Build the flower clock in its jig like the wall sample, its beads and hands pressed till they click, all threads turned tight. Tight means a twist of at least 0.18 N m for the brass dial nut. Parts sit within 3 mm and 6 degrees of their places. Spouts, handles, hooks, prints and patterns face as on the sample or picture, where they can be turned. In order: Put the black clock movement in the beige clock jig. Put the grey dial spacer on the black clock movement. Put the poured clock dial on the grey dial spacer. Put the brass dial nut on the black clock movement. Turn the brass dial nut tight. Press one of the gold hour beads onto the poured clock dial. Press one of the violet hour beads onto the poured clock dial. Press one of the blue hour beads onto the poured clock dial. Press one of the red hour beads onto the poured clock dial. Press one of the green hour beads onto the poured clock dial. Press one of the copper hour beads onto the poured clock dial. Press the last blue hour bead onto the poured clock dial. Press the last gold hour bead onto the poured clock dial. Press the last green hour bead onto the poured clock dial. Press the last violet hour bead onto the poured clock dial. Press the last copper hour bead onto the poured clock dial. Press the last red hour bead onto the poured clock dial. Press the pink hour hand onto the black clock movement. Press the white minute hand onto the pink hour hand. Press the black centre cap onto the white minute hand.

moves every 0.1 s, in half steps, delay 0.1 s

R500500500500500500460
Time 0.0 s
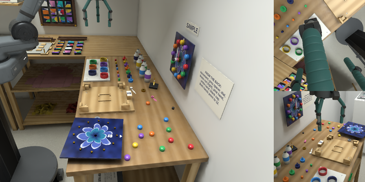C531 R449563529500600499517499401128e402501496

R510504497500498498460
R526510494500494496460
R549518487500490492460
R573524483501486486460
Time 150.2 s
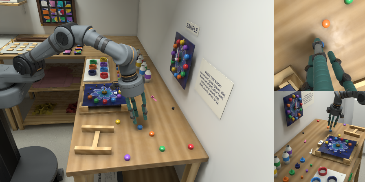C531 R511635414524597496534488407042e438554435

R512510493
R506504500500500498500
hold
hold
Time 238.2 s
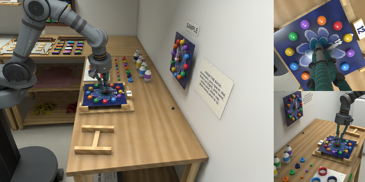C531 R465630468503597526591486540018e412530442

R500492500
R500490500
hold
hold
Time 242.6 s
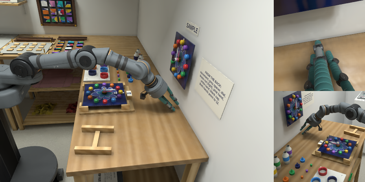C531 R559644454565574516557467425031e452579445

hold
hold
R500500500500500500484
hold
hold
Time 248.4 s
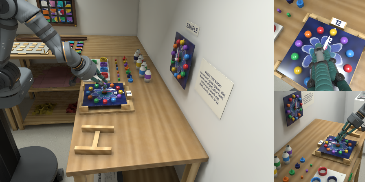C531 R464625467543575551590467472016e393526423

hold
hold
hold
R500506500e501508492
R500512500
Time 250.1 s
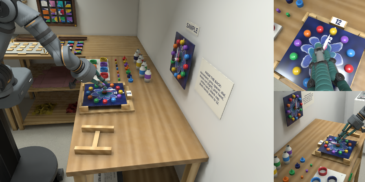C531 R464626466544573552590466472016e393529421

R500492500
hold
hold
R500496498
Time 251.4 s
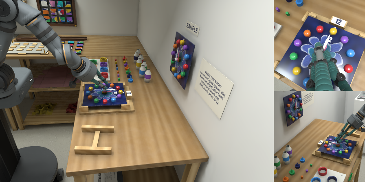C531 R464626466543575551590467472020e393528421

R498500500
R500484500
R500466500
R500444502
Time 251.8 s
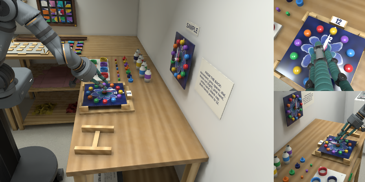C531 R464625466543575551590467472025e392527421

R500430502
R500422500
R500422500
R500438500
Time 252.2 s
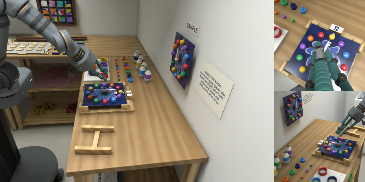C531 R464611466543575551590467472025e383524421

R500460500
R502482500
R502494500
hold
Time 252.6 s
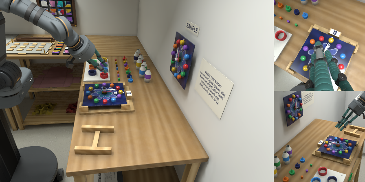C531 R464601466543575550590467472025e379523422

hold
hold
hold
hold
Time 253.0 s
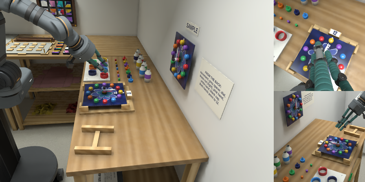C531 R464601466543575551590467472025e379523422

hold
hold
hold
hold
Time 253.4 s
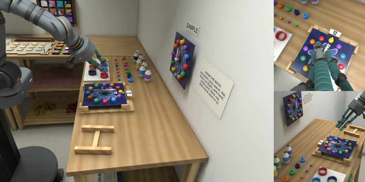C531 R464601466543575551590467472025e379523422

done
